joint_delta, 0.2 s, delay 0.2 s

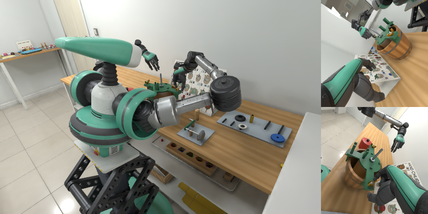R joints 129 54 -99 111 123 -59 -24, 470 -73 224, -1 3 -100, 23 97 3, 24, tips 15 20 124, 16 75 126, 7 43 74, -10 40 66, -22 39 60. L joints 107 46 -77 48 135 -95 -100, 627 284 224, 24 -29 -93, 27 94 -23, 76, tips 16 -1 124, 24 -93 126, 6 -92 125, -10 -40 66, -21 -39 60. Torso joints 154. Base. Camera -267 -662 669, 60 61 -52, 68 -73 -9

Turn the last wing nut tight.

R470517522458538447391501t500500500i499501500m500500500r500500500l500500500 L500500500501500500501499t500500500m500500500r500500500l500500500 B500500500
